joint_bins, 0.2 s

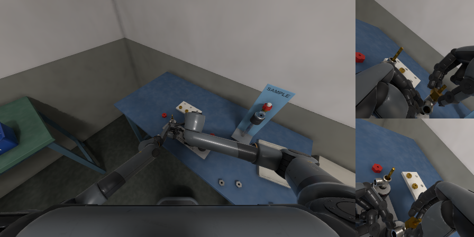R joints 32 40 -64 116 9 -82 79, 515 -57 126, 1 0 -100, 100 -6 1, 21, tips 16 28 124, 25 64 125, 6 66 125, -13 42 57. L joints 2 29 -43 101 58 -5 45, 504 -22 85, 9 -96 -25, -100 -9 0, 0, tips 23 -44 81, 23 -46 123, 6 -44 75, -13 -40 67. Torso joints 798. Base. Head 0 52. Camera 125 0 696, 62 0 -79, 0 -100 0

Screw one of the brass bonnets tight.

128 128 128 128 128 128 128 60 128 126 128 128 129 128 128 129 128 128 128 128 128 128 128 128 128 128 128 0 128 128 128 128 128 128 128 128 128 128 128 128 128 128 128 128 128 128
